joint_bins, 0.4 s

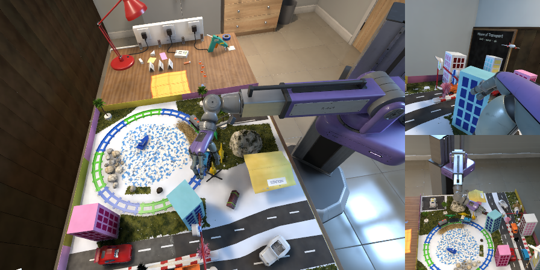R joints 50 92 125 62 -75 -47, 605 -366 160, 33 49 -81, 94 -10 32, 83, tips 15 -1 122, 24 96 121, 6 96 123, -9 31 79, -18 32 70. Torso joints 537. Camera 838 -166 804, -43 -39 -82, -60 80 -6

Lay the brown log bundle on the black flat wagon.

107 126 129 86 114 126 228 128 128 128 128 128 128 128 128 128 128 128 128 128 128 128 128
